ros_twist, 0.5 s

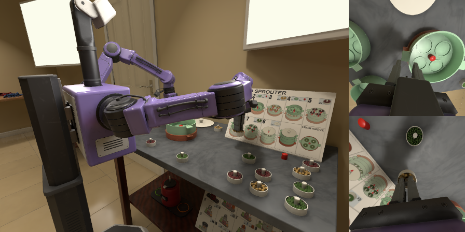R 588 -298 109, 1 -1 -100, -98 21 -1, 11. L 501 110 126, 7 -3 -100, -24 -97 1, 32. Base. Camera -106 -715 396, 58 76 -28, 79 -61 -4

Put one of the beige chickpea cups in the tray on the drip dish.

right_twist: {linear: {x: -0.052, y: 0.220, z: 0.045}, angular: {x: 0.00, y: 0.00, z: 0.00}}
right_gripper: {position: 0.000}
left_twist: {linear: {x: 0.009, y: 0.153, z: -0.035}, angular: {x: 0.02, y: 0.09, z: 0.33}}
left_gripper: {position: 0.032}
cmd_vel: {linear: {x: 0.000, y: 0.000}, angular: {z: 0.000}}
